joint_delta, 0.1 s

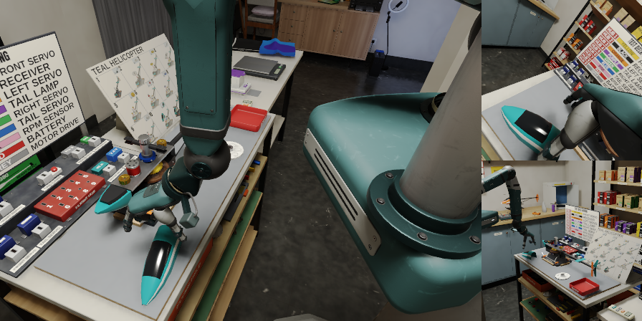R joints -70 60 119 -37 0, 203 445 109, 0 0 -100, 34 94 0, 72, tips 15 -12 123, 15 105 124, 6 44 75. Torso joints 873. Base. Camera -188 359 604, 76 -17 -63, -18 -98 5

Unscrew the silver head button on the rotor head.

R503486508506501497t500503501i500495501m500500500 B500500500
